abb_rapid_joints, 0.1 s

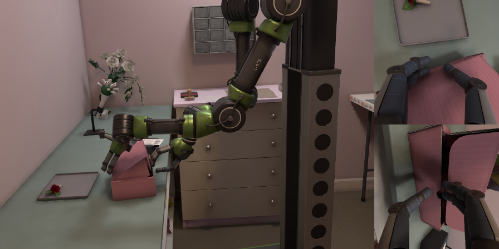R joints -43 -8 102 -14 -80 37, 484 13 73, 86 7 -50, 49 9 87, 19, tips 0 -18 145, 12 17 147, -12 18 146. L joints -9 21 71 54 -79 62, 654 6 87, 43 -30 -85, -39 -91 12, 24, tips 0 21 145, 12 -19 147, -12 -20 147. Torso joints 653. Base. Camera 552 1369 614, -14 -95 -27, -99 15 -5
T_ROB_R: MoveAbsJ [-42.5,-7.8,102.1,-13.8,-79.6,36.8], vmax, fine, tool0;
T_ROB_R: g_MoveTo 18.8;
T_ROB_R: Set_thumb [0.0,-18.3,145.4];
T_ROB_R: Set_index [11.5,17.3,146.5];
T_ROB_R: Set_middle [-11.5,17.7,146.4];
T_ROB_L: MoveAbsJ [-9.4,20.7,71.1,53.7,-79.1,61.9], vmax, fine, tool0;
T_ROB_L: g_MoveTo 24.0;
T_ROB_L: Set_thumb [0.0,21.3,145.4];
T_ROB_L: Set_index [11.5,-19.5,146.6];
T_ROB_L: Set_middle [-11.5,-20.1,146.7];
Set_torso [652.6];
Set_base [0.0,0.0,0.0];

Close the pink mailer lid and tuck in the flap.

T_ROB_R: MoveAbsJ [-42.4,-7.7,102.1,-13.7,-79.6,36.6], vmax, fine, tool0;
T_ROB_R: g_MoveTo 19.3;
T_ROB_R: Set_thumb [0.0,-17.9,145.1];
T_ROB_R: Set_index [11.5,17.7,147.1];
T_ROB_R: Set_middle [-11.5,18.1,146.7];
T_ROB_L: MoveAbsJ [-9.2,20.5,70.7,54.9,-78.5,62.3], vmax, fine, tool0;
T_ROB_L: g_MoveTo 30.9;
T_ROB_L: Set_thumb [0.0,29.4,146.3];
T_ROB_L: Set_index [11.5,-24.2,146.6];
T_ROB_L: Set_middle [-11.5,-24.5,147.0];
Set_base [0.1,-0.2,0.0];
